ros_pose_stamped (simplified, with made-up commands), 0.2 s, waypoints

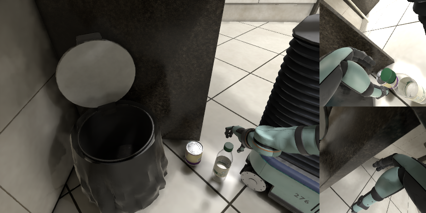R 497 57 749, 0 0 -100, 100 0 0, 81, tips 13 -10 103, 18 89 104, 3 90 105. L 274 244 284, 12 -7 -99, -86 50 -14, 54, tips 13 -6 104, 18 -73 105, 4 -73 105. Camera 156 772 884, 52 -54 -66, -73 -68 -2
right_pose: {position: {x: 0.4971, y: 0.0572, z: 0.7489}, orientation: {x: 0.707, y: 0.707, z: -0.001, w: 0.000}}
right_gripper: {position: 0.0806}
right_thumb: {thumb_x: 0.0126, thumb_y: -0.0103, thumb_z: 0.1033}
right_index: {index_x: 0.0178, index_y: 0.0890, index_z: 0.1043}
right_middle: {middle_x: 0.0034, middle_y: 0.0896, middle_z: 0.1053}
left_pose: {position: {x: 0.2743, y: 0.2445, z: 0.2844}, orientation: {x: -0.499, y: 0.864, z: -0.060, w: 0.034}}
left_gripper: {position: 0.0543}
left_thumb: {thumb_x: 0.0130, thumb_y: -0.0061, thumb_z: 0.1044}
left_index: {index_x: 0.0177, index_y: -0.0729, index_z: 0.1054}
left_middle: {middle_x: 0.0036, middle_y: -0.0731, middle_z: 0.1054}

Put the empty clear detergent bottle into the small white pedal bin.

right_pose: {position: {x: 0.4971, y: 0.0573, z: 0.7489}, orientation: {x: 0.707, y: 0.707, z: -0.001, w: 0.000}}
left_pose: {position: {x: 0.2811, y: 0.2371, z: 0.2744}, orientation: {x: -0.499, y: 0.864, z: -0.061, w: 0.034}}
left_gripper: {position: 0.0491}
left_thumb: {thumb_x: 0.0130, thumb_y: -0.0091, thumb_z: 0.1044}
left_index: {index_x: 0.0177, index_y: -0.0705, index_z: 0.1054}
left_middle: {middle_x: 0.0036, middle_y: -0.0716, middle_z: 0.1054}
